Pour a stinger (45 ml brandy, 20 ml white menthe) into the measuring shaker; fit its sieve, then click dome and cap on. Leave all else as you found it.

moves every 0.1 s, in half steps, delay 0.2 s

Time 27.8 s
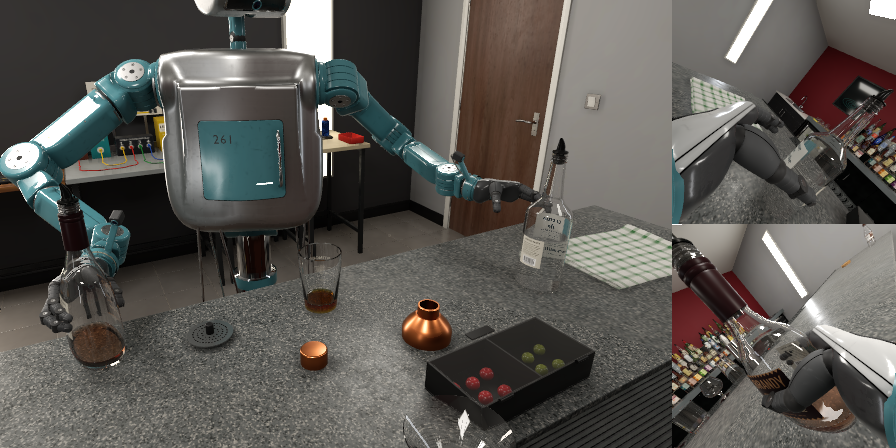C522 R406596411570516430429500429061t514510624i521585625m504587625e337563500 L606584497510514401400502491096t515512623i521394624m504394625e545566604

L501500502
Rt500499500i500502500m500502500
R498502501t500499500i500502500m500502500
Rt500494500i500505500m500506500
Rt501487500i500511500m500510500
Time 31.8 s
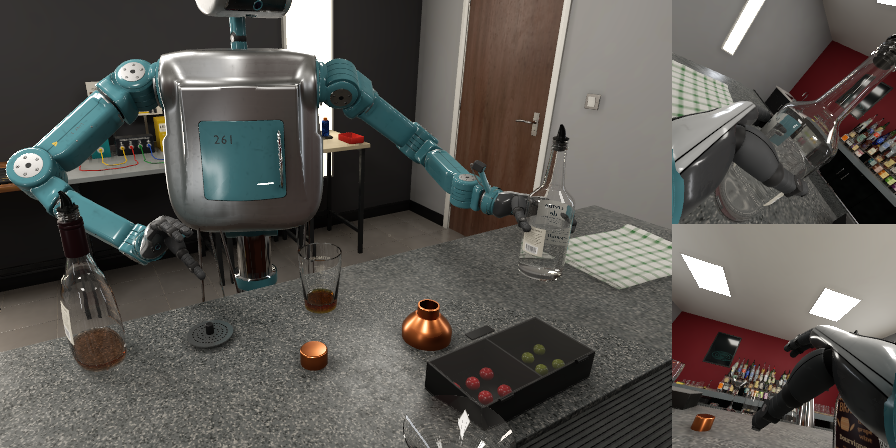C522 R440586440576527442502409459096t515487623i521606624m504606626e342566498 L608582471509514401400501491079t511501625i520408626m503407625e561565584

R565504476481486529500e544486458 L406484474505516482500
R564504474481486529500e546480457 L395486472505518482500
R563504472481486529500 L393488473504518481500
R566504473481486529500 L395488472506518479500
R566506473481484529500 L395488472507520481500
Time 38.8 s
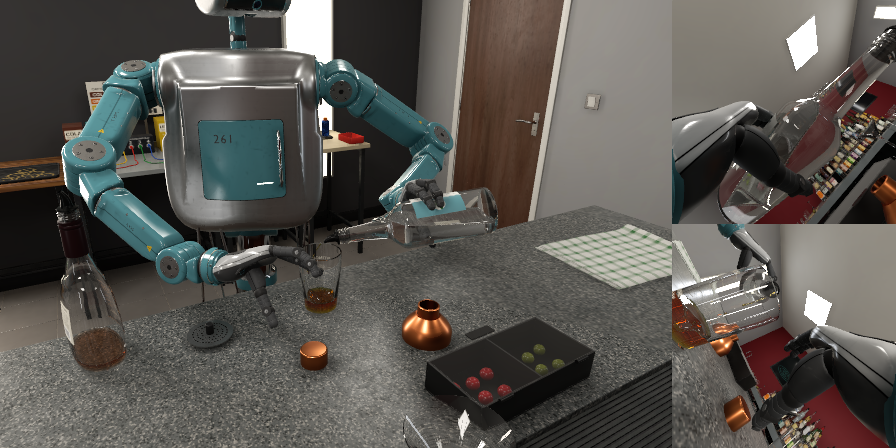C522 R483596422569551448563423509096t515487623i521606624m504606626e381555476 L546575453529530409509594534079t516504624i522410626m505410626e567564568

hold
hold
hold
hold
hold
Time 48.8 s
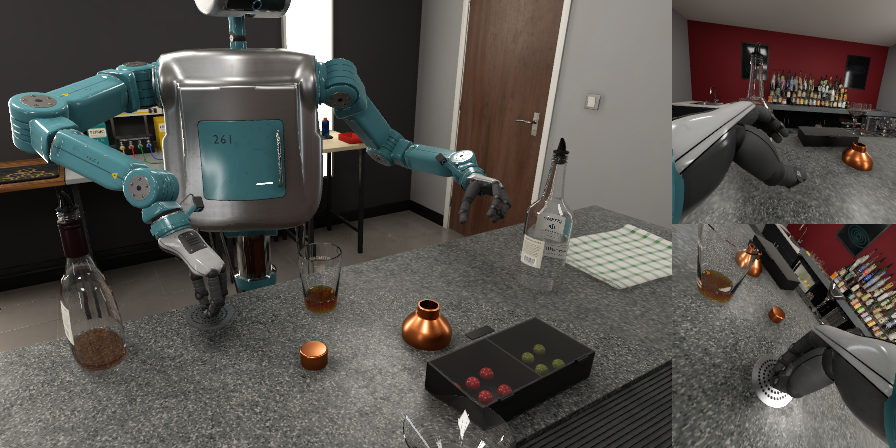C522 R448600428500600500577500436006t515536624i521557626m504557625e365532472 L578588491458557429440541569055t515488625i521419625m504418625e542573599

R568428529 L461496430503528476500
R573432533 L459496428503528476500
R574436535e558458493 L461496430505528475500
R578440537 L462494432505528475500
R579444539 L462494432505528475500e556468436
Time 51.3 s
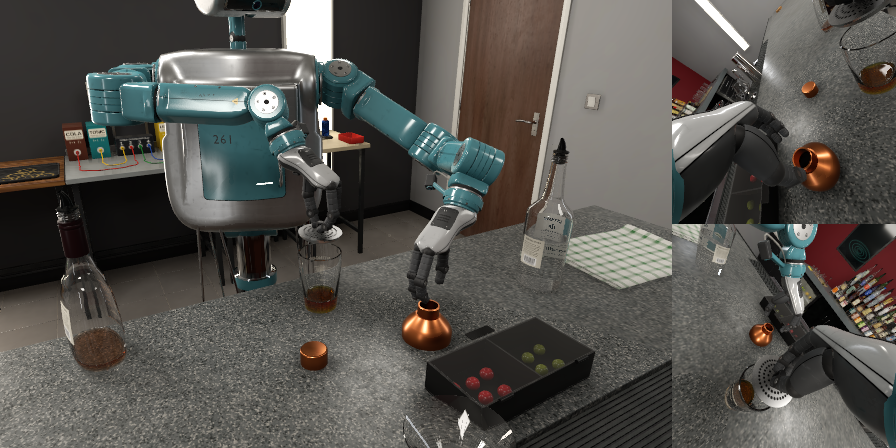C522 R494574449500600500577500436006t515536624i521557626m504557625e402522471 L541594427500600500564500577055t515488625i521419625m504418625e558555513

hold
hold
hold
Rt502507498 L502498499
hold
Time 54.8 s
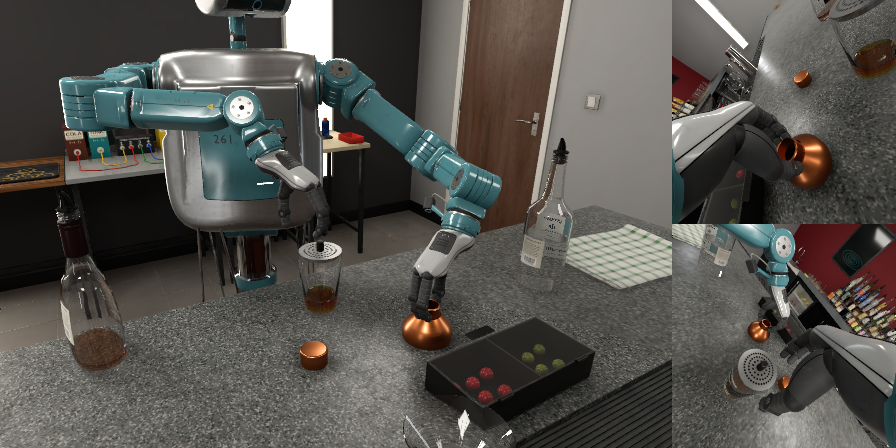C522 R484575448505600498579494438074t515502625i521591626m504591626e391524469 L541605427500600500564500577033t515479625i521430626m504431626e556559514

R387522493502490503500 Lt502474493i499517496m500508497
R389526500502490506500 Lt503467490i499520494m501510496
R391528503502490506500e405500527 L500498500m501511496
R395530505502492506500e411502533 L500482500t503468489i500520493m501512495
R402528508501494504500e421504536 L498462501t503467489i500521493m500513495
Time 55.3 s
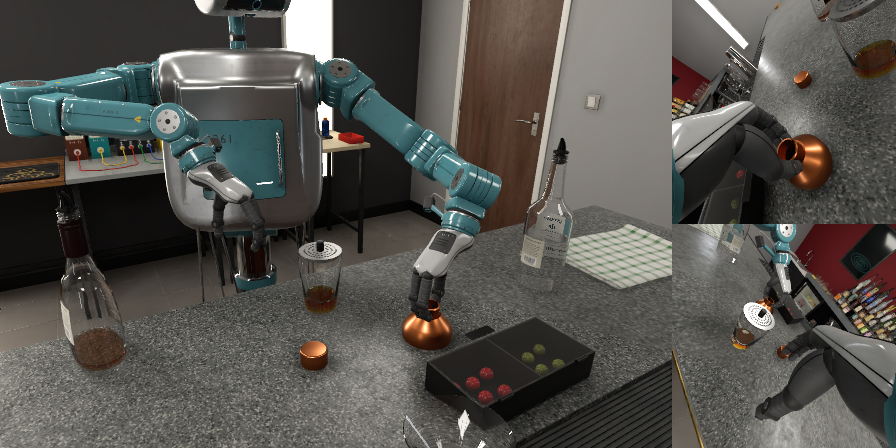C522 R454581447504600500584497445084t515497625i521597626m504596626e363527472 L541605427500600500564500577030t515477624i521432625m504432626e556559514

R422524509501496504500 L496444501t503467488
R446520509 L486434504t503466487i498522492
R474512505 L467424512t504462485i498525491m501512495
R491504501 L448418520t505459482i498527489m501514494
L431420527i498528489
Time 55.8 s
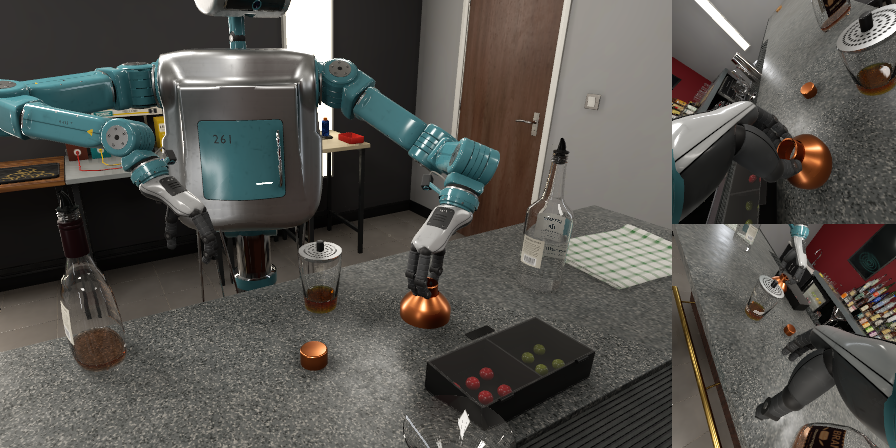C522 R434587449500600500586500449084t515497625i521597626m504596626e344528480 L539592428500600500564500577029t515476624i522432625m503434625e558556514

L423422529m501514494
L420424532
L417428534
L414436536
L413442539
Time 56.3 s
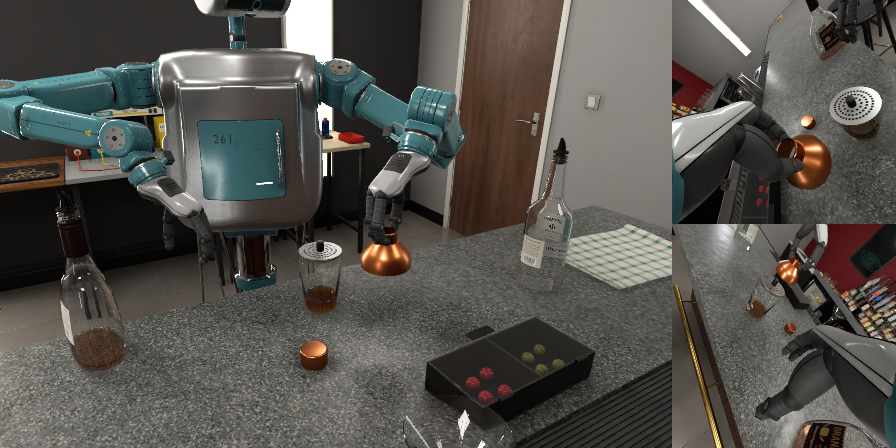C522 R433587449500600500586500449084t515497625i521597626m504596626e343528481 L520571436501600500564500577028t517476624i518431625m503434625e560552514

L411448540t502459482
L415456538
L432470531
L452482522
L476492511
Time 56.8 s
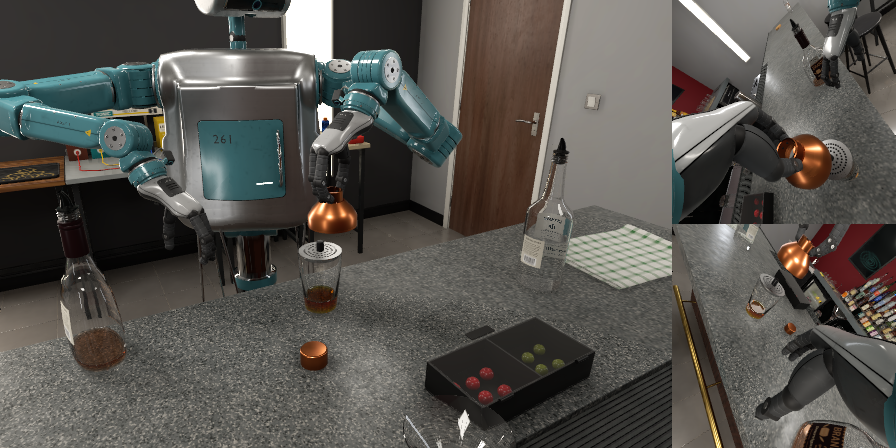C522 R433587449500600500586500449084t515497625i521597626m504596626e343528481 L497558446501600500564500577028t517476624i518431625m503434625e556549507

Lt501459482m502513495
L500500500
hold
hold
L502510503498500501500
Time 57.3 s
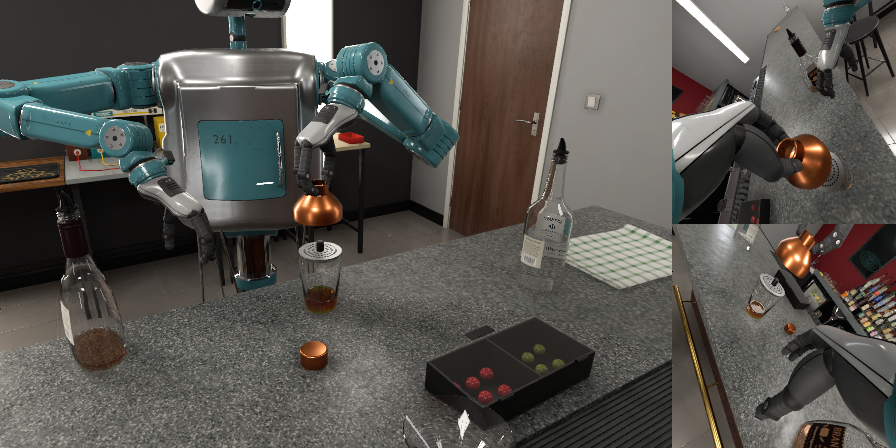C522 R433587449500600500586500449084t515497625i521597626m504596626e343528481 L493556448500600500564500577028t515476624i518431625m503434625e553549504

L504522507496500505500
L508532509493500507500
L511540512490500507500
L511544512490500507500
L509542513491500508500e527522552
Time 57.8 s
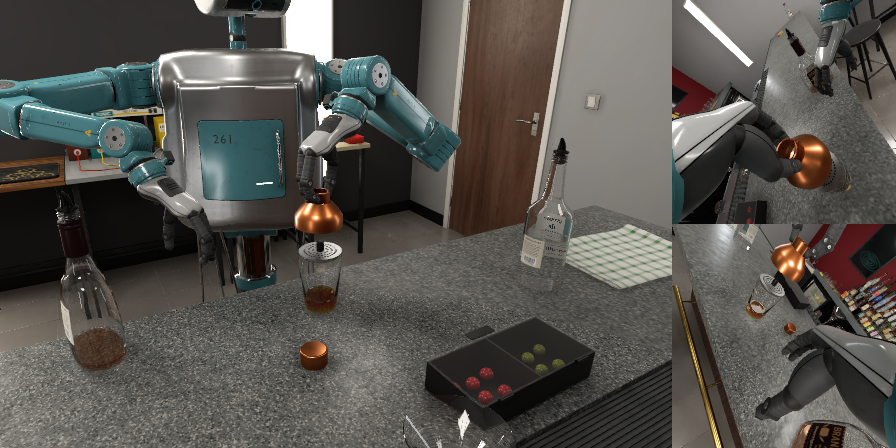C522 R433587449500600500586500449084t515497625i521597626m504596626e343528481 L494562450496600495564506577028t515476624i518431625m504434625e557554511

L508536509491500508500t501459482
L506530508494500506500
L503522505
L501518502
L498510497
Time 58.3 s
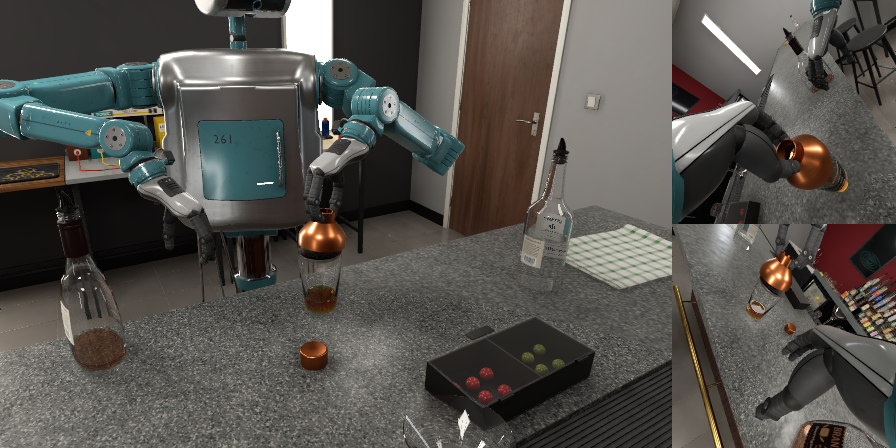C522 R433587449500600500586500449084t515497625i521597626m504596626e343528481 L496571452490599489563514576029t512476624i518431625m504433626e561558521

L496504493
L493500493t507460483
L494502494
L496504493504500495500
L496506493507500493500
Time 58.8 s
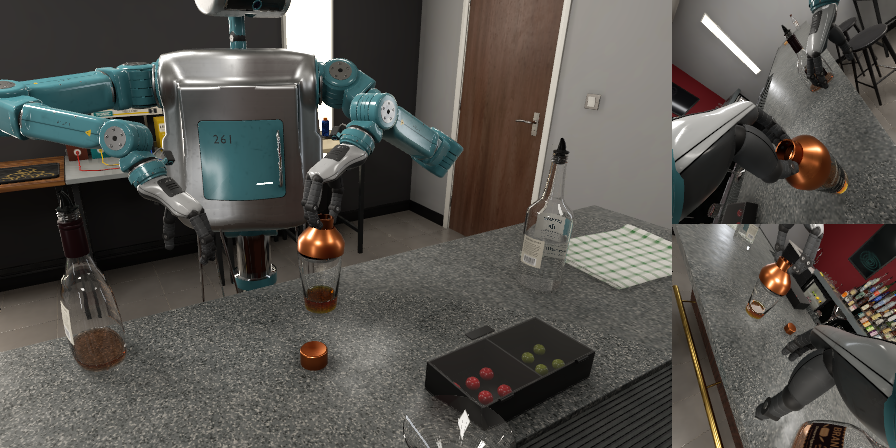C522 R433587449500600500586500449084t515497625i521597626m504596626e343528481 L495573451490599489563514576029t511476624i518431625m504432626e561559520

L494506492509500492500
L494508494511500491500
L497508495509500492500
L499512498508500494500t508460483m501515494
hold
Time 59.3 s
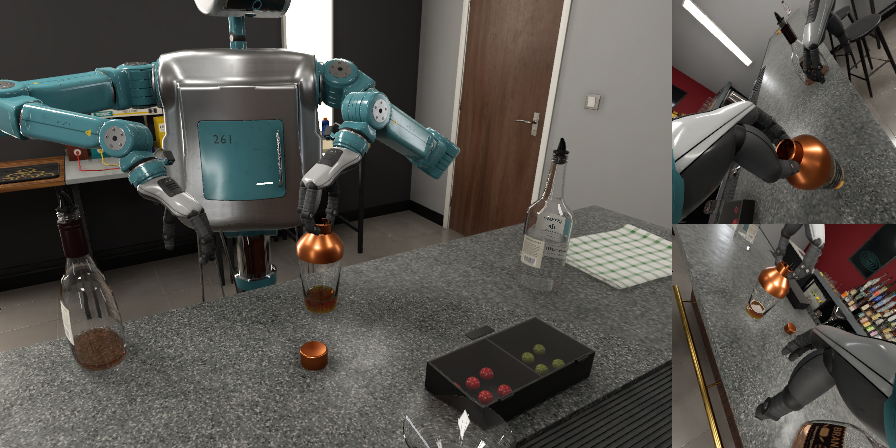C522 R433587449500600500586500449084t515497625i521597626m504596626e343528481 L494575449498600497564503577029t511476624i518431625m504432626e557558514

hold
L501500502
hold
hold
hold
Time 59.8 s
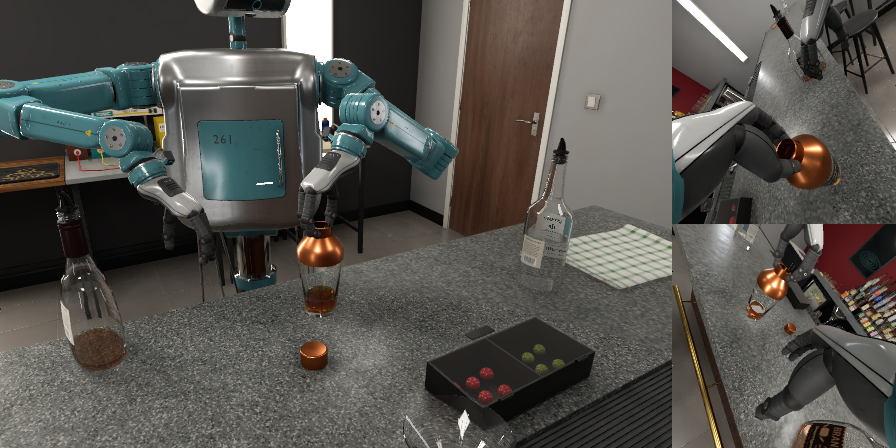C522 R433587449500600500586500449084t515497625i521597626m504596626e343528481 L494576449499600499564501577029t514476624i518431625m503433625e556558514

L500508500
L500516500
L501520502
L501526502
L501528502t505459482m501513495
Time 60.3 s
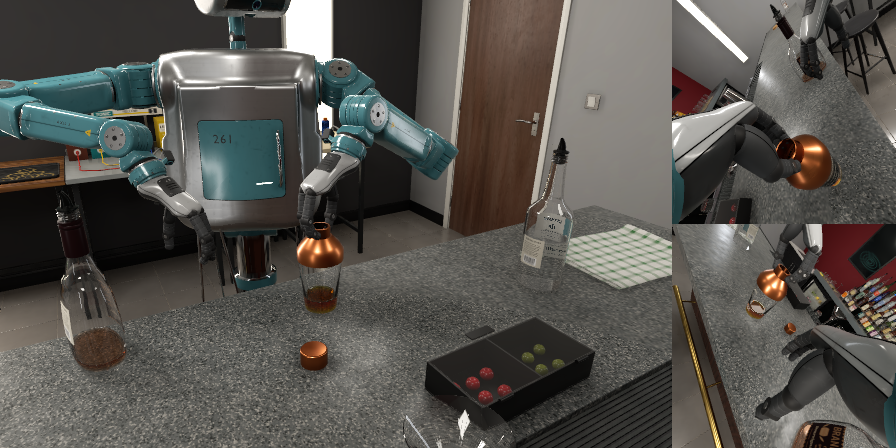C522 R433587449500600500586500449084t515497625i521597626m504596626e343528481 L494577449499600498564502577029t514476624i518431625m503433625e556559514

L501528502
hold
hold
L503520501
L503512501
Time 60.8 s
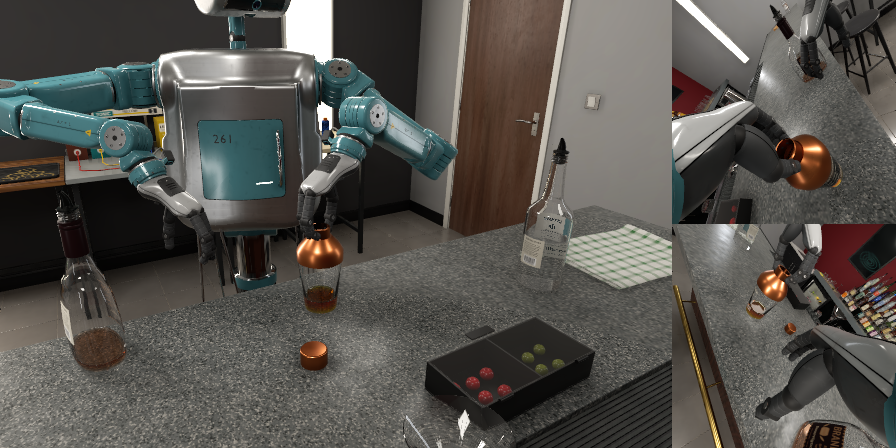C522 R433587450500600500586500449084t515497625i521597626m504596626e343528481 L493577449498600498564503577029t514476624i518432625m503433624e556559515

L503504501
L501496502
L501490502502500499500
L501484502t506459482m501514495
hold
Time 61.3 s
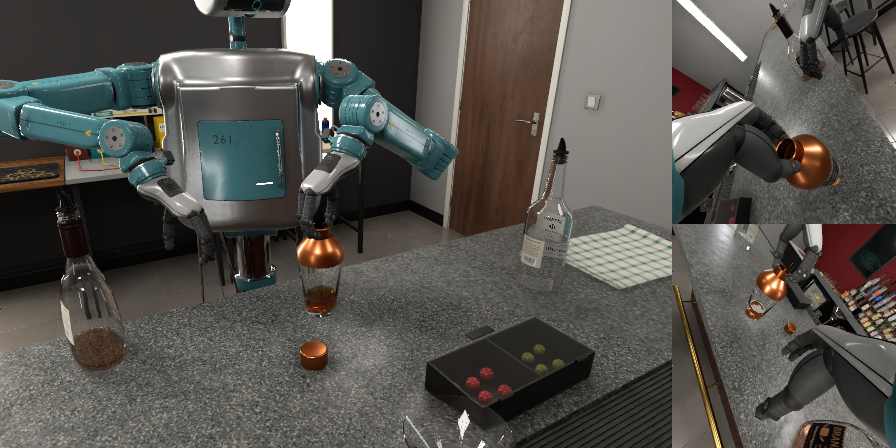C522 R433587449500600500586500449084t515497625i521597626m504596626e343528481 L494577449499600500564501577029t514476624i518431625m503433625e556558514

hold
hold
L499496498
hold
R500500500 L500496500
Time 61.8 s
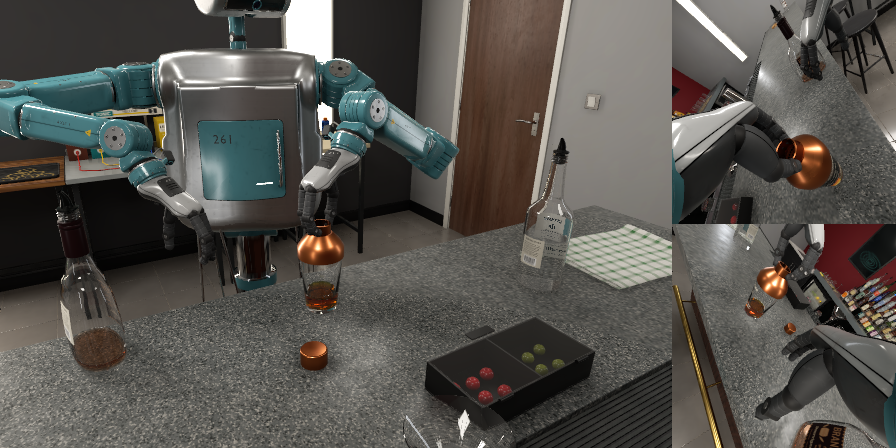C522 R433587449500600500586500449084t515497625i521597626m504596626e343528481 L494575449499600500564501577028t515476624i518431625m503434625e556558513

hold
hold
hold
hold
hold
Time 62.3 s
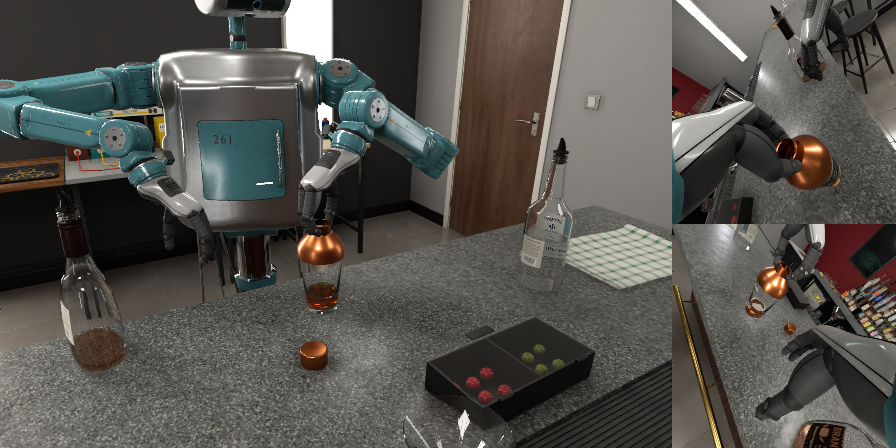C522 R433587449500600500586500449084t515497625i521597626m504596626e343528481 L494575449499600500564501577028t515476624i518431625m503434625e556558513

Lt503458482m502514494
hold
hold
hold
hold
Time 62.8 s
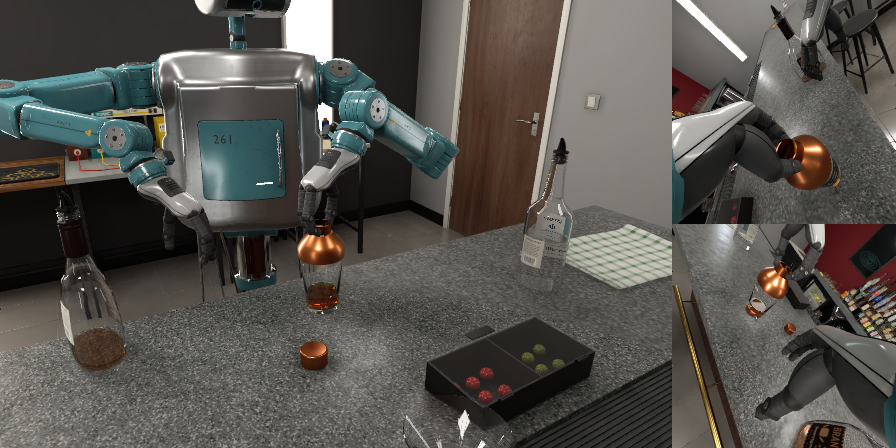C522 R433587449500600500586500449084t515497625i521597626m504596626e343528481 L494575449499600500564501577029t514476624i518431625m503434625e556558513

hold
L496492505
L493488512
L488488522
L487490531
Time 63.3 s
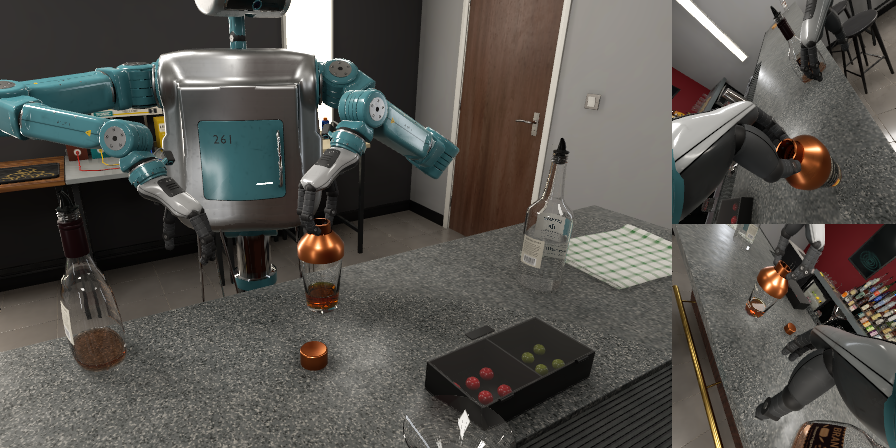C522 R433587449500600500586500449084t515497625i521597626m504596626e343528481 L493574450499600500564501577029t514476624i518431625m503434625e556557513

L483494536
L483502536
L488510525
L494518513t502468488i502521493m501511495
L498516504t501488498i501507499m501504499
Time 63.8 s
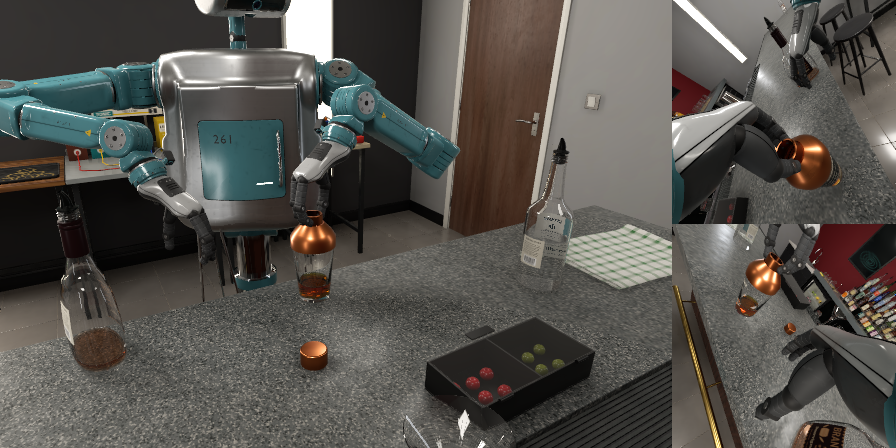C522 R433587449500600500586500449084t515497625i521597626m504596626e343528481 L490574458499600499564501577029t514476624i518432625m503434625e557558515

L498512501t500501500i499500500m500499500
L500504500i499499500m500499500
Lt501501500i499498500m500498500
Lt501501500i499497500m500497500
Lt501505499i499494499m500493500
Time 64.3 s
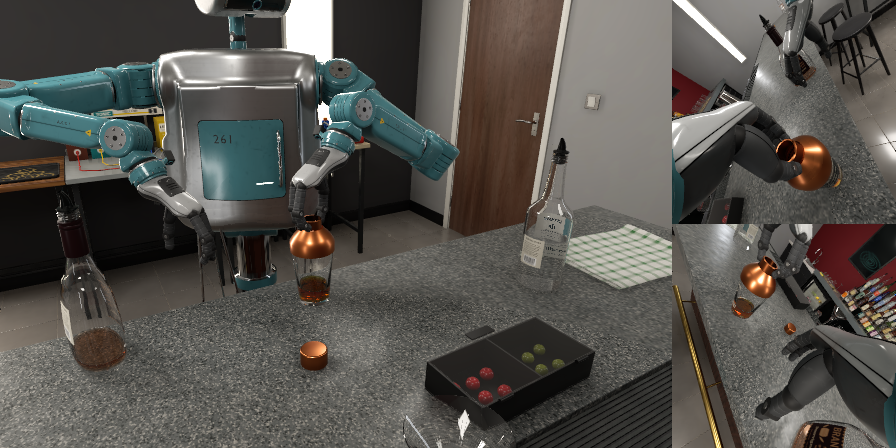C522 R433587449500600500586500449084t515497625i521597626m504596626e343528481 L489577459499600499564501577033t514479625i518430625m503433625e557560516

Lt501510499i501489500m500488500
L500498500t501503499i502496500m501496500
L500484500t501504500i503494500m501494500
L500468500t500506500i502491500m501492500
L501458497t500506501i501492500
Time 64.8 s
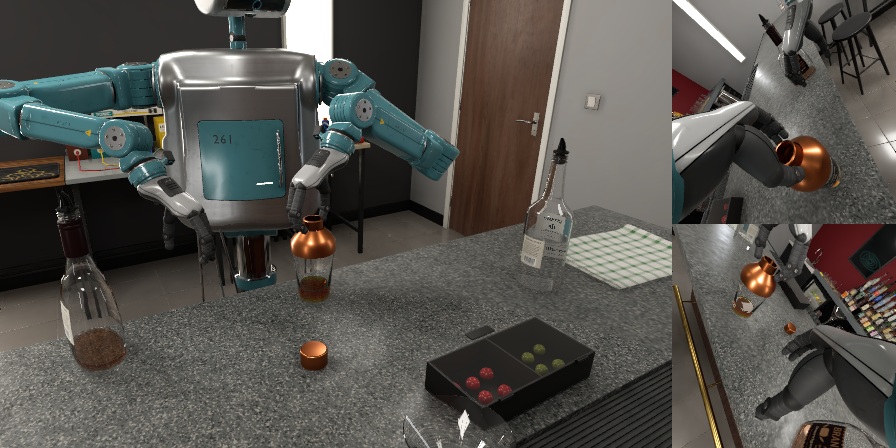C522 R433587449500600500586500449084t515497625i521597626m504596626e343528481 L489577459499600500564501577049t515486624i519421625m503423625e557560517

L502456489500496500500i501496500
L508462468497490499500i500501500
L514472445497486499500
L515494425499480498500i500501500
L512514413498478497500
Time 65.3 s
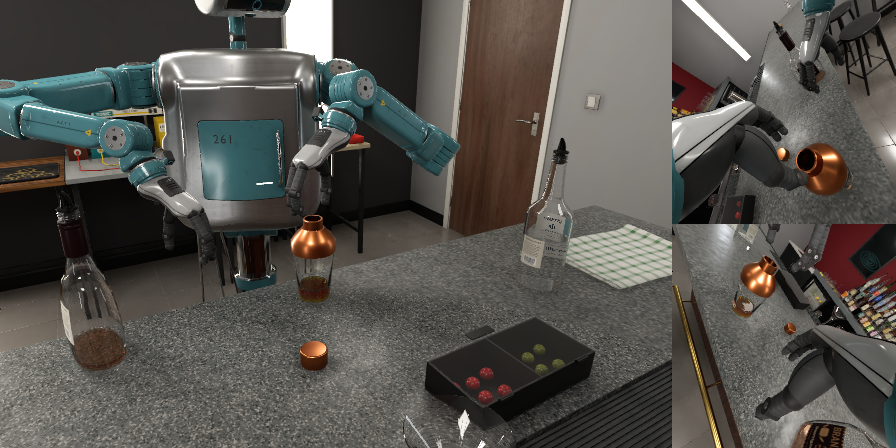C522 R433587449500600500586500449084t515497625i521597626m504596626e343528481 L490567454499600498560502580062t515492625i521414625m504415625e556555512

L505536407498476497500
L500552411498476497500
L498564415499478498500
L497568416500480500500
L497572420501480502500
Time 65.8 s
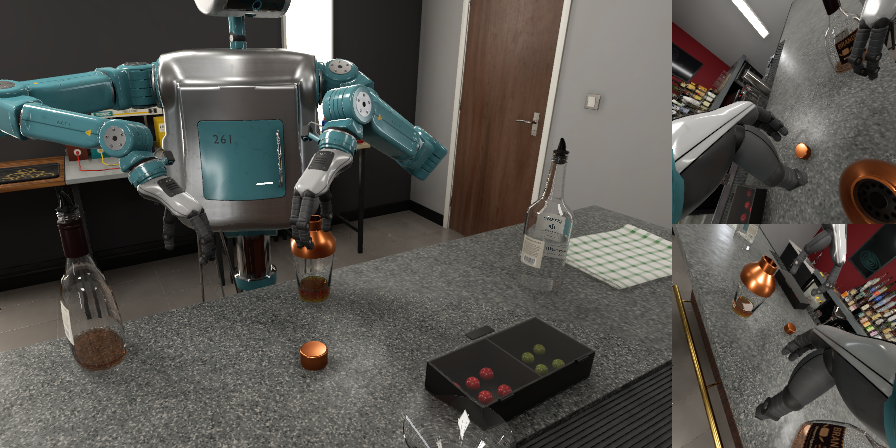C522 R433587449500600500586500449084t515497625i521597626m504596626e343528481 L492574431502600499543500590062t515492625i521415625m504415625e547555503

L498576425499482503500
L498582436498486501500
L498582451498490501500
L500570471498494501500
L501552487
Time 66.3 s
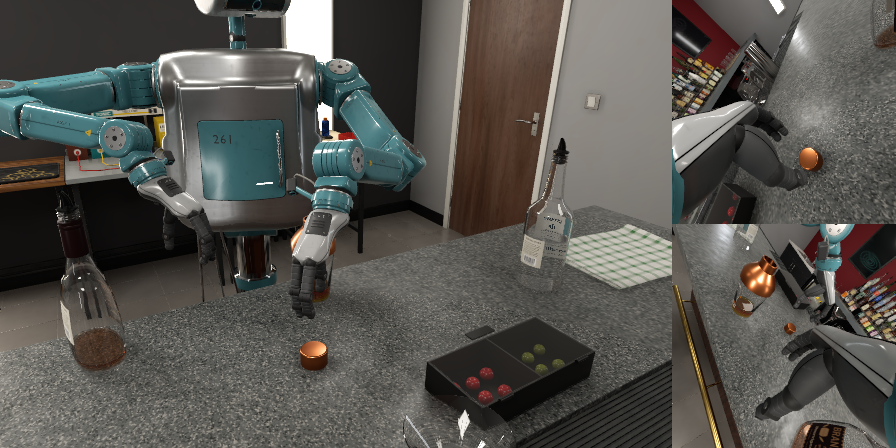C522 R433587449500600500586500449084t515497625i521597626m504596626e343528481 L492594412500600501529499596062t515492625i521415625m504415625e535559497

L501530497499498498500
hold
hold
hold
hold
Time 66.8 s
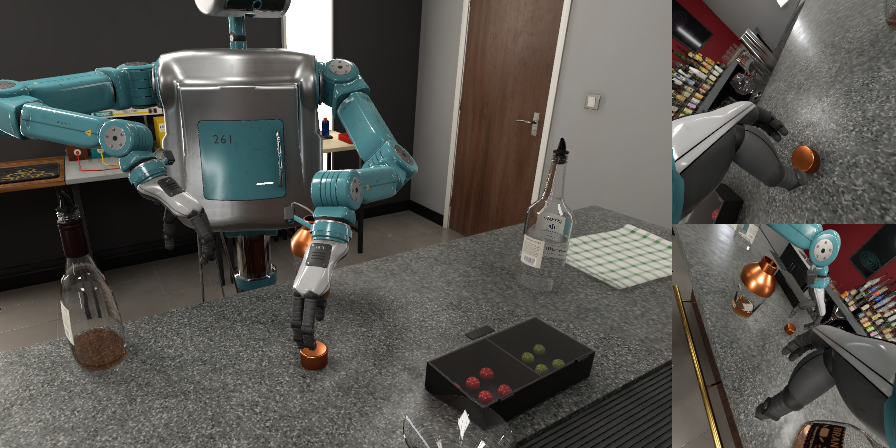C522 R433587449500600500586500449084t515497625i521597626m504596626e343528481 L492603409501600501526499597062t515492625i521415625m504415625e530562497

L502512499498500501500
L502526499
L503538501
L501544502t500498500i500503500m500503500
L500540500t500496500i500505500m500505500
L500530500i500505500
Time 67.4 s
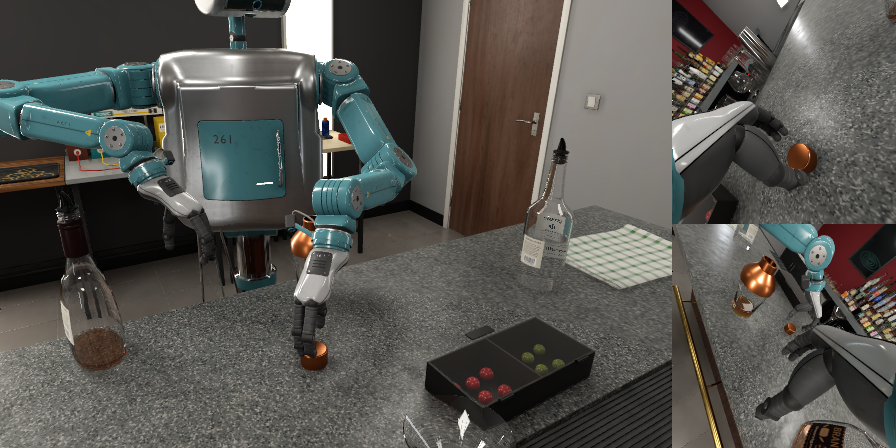C522 R433587449500600500586500449084t515497625i521597626m504596626e343528481 L492609409500600500526500597062t515492625i521415625m504415625e530565498

L500516500t500496500i500505500m500505500
Lt500496500i500505500m500505500
Lt500496500i500505500m500505500
Lt500496500i500505500m500505500
Lt500496500i500505500m500505500
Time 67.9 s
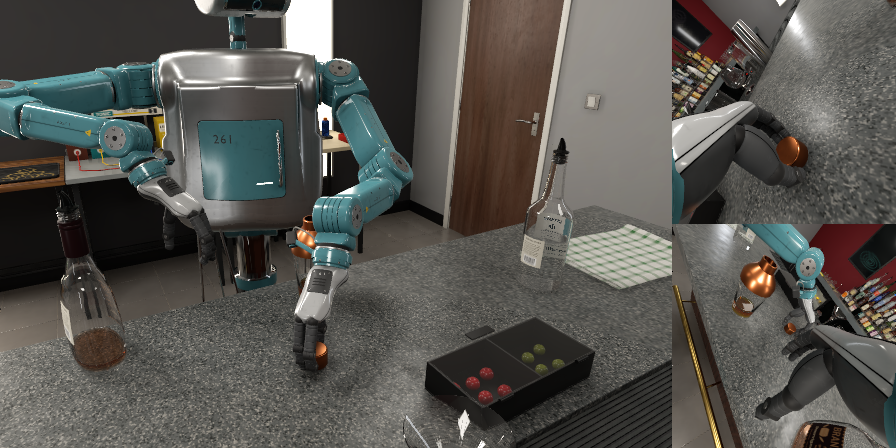C522 R433587449500600500586500449084t515497625i521597626m504596626e343528481 L492614409500600500526500597050t515487625i521422625m504422625e529566498

Lt500496500i500505500m500505500
Lt500495500i500502500m500505500
Lt500500499i500499500m500502500
Lt501484497i500510498m500504499
Lt503468491i499521494m500509497
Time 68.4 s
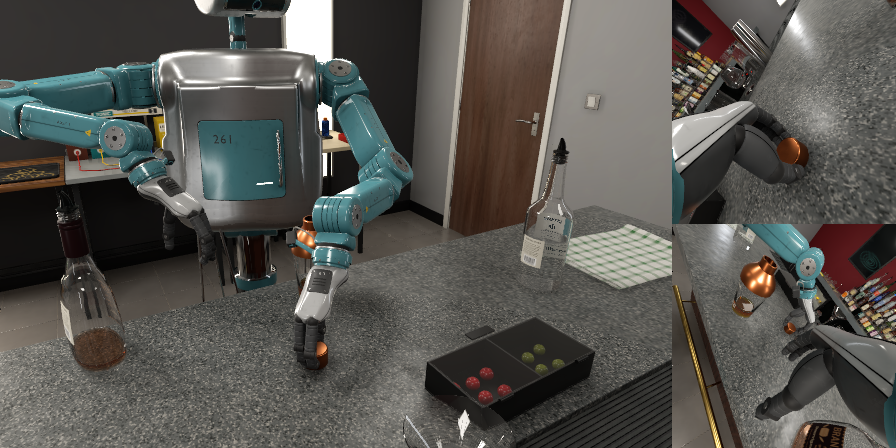C522 R433587449500600500586500449084t515497625i521597626m504596626e343528481 L492614409500600500526500597041t515483625i521427626m504428625e529566498

Lt504457485i499528491m500514495
L500498500t504459485
L500484500t504459485i499529490m501516495
L500466500
L501448502501502502500t504459484
